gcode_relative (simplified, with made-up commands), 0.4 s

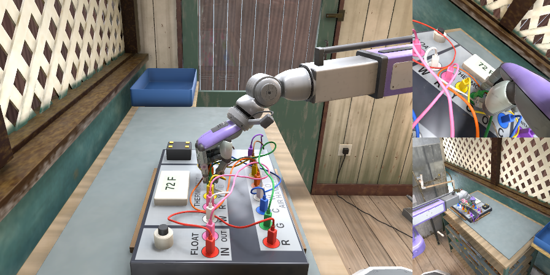R 764 160 75, 3 15 -99, 99 11 5, 0, tips 15 41 122, 19 62 123, 7 33 71, -8 29 64, -17 31 57. Base. Camera 790 829 467, -2 -92 -40, -100 2 0

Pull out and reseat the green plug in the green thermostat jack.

G91 G1 X-0.2 Y0.4 Z-1.7
M100 (thumb) -1.8 -23.0 7.9
M100 (index) -2.7 16.5 5.5
M100 (middle) -0.1 1.8 6.2
M100 (ring) 0.6 -1.2 6.7
M100 (little) -1.2 0.8 7.4
